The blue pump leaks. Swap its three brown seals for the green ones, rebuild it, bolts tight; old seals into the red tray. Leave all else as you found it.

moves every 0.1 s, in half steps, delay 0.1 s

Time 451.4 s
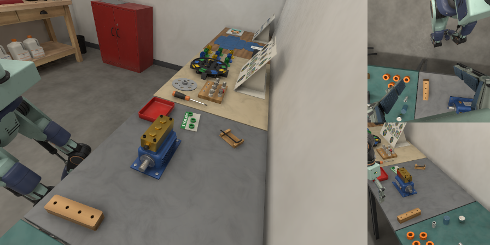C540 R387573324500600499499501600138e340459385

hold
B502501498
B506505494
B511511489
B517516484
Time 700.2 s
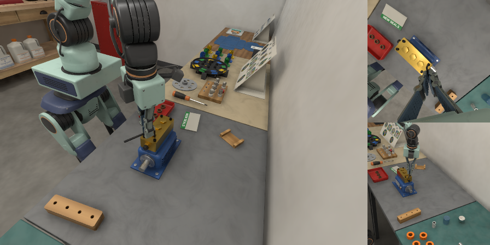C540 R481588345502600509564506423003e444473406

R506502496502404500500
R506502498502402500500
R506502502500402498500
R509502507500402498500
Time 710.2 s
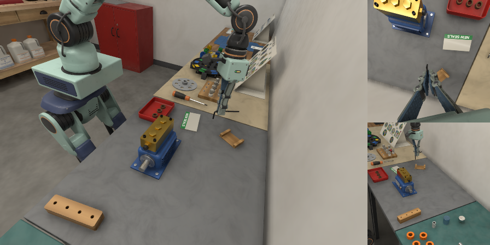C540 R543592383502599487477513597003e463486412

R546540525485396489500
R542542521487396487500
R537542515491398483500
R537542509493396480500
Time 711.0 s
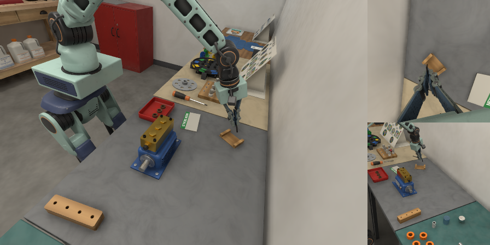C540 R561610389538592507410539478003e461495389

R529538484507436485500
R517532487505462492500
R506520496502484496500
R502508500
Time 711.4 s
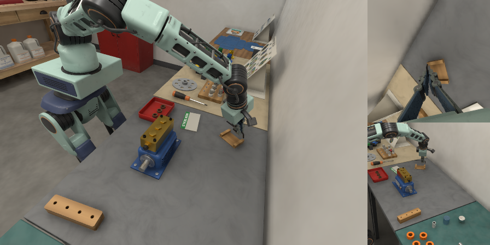C540 R567618386538588527430547446003e460518369

hold
hold
R498512502
R498522502500498502500
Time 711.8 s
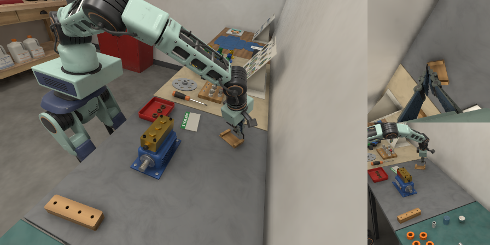C540 R567619386538588527430547446003e460519368

R496522500496498506500
R494516496493500511500
R492514497485502519500
R489520493480500526500
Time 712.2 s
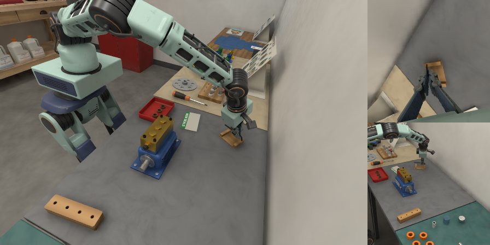C540 R566622386534591524428541444003e462520370

R489526491478500530500
R491528493478500532500
R496526496478500530500
R498520498480502526500
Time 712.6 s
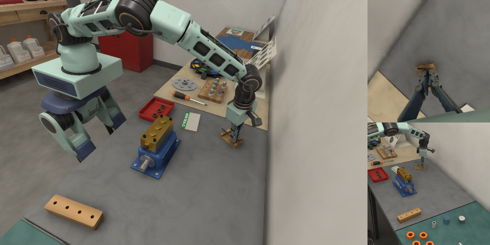C540 R564627384513599510422516439004e472521381

R498518500483502519500
R498518500489500513500
hold
R498510500
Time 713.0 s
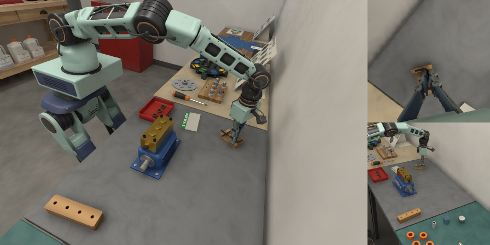C540 R564629384502600500421501439004e480528391

hold
hold
R500500500500500500500
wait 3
R500500500500500500514
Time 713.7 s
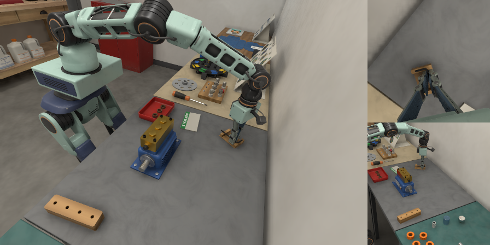C540 R564629384501600499421500439004e481528392

hold
hold
hold
R500498500
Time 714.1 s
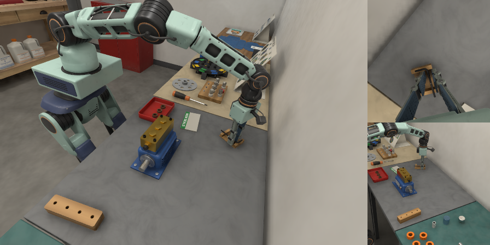C540 R564629384501600499421500439020e481528392

R500478500
R500452498498500500540
R498428498498500500540
R498412500500500502540
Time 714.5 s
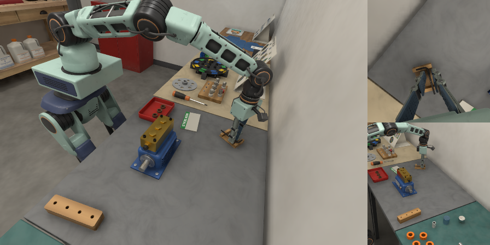C540 R564624384501600499421500439022e480525392

R490402503502500502540
R482392505500500500540
R463392509500500500540
R447396516500500502540
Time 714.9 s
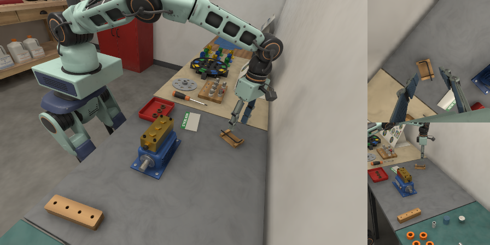C540 R562603385501600499421500439074e475513393

R427412521500500502540
R416428524502500502536
R408440525
R408454525502500504500
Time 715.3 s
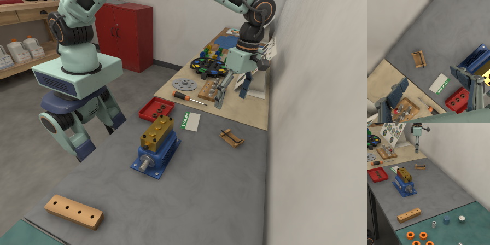C540 R547583389501600499421500439130e461492393

R425470521
R449480514
R473490508
hold
